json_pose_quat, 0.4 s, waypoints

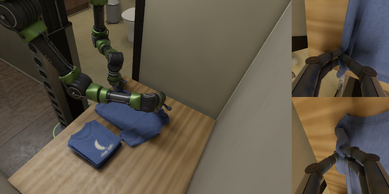R 601 77 82, 1 38 -92, -11 -92 -38, 0, tips 0 -4 145, 12 10 145, -12 6 148. L 300 104 53, 4 40 -92, 2 -92 -40, 0, tips 0 7 146, 12 -7 148, -12 -6 148. Base. Camera 823 -590 903, -29 62 -73, 85 51 9
{"right": {"position": [0.601, 0.077, 0.082], "rotation": [0.194, -0.980, 0.054, 0.007], "gripper": 0.000, "thumb": [0.000, -0.004, 0.145], "index": [0.012, 0.010, 0.145], "middle": [-0.012, 0.006, 0.148]}, "left": {"position": [0.300, 0.104, 0.053], "rotation": [0.205, -0.979, -0.003, -0.023], "gripper": 0.000, "thumb": [0.000, 0.007, 0.146], "index": [0.012, -0.007, 0.148], "middle": [-0.012, -0.006, 0.148]}, "base": [0.000, 0.000, 0.000]}

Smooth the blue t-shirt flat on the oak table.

{"right": {"position": [0.603, 0.069, 0.078], "rotation": [0.207, -0.978, 0.037, 0.000], "thumb": [0.000, 0.014, 0.134], "index": [0.012, -0.002, 0.140], "middle": [-0.012, -0.014, 0.138]}, "left": {"position": [0.300, 0.100, 0.051], "rotation": [0.219, -0.976, 0.007, -0.018], "thumb": [0.000, -0.005, 0.141], "index": [0.012, 0.003, 0.144], "middle": [-0.012, 0.004, 0.143]}}
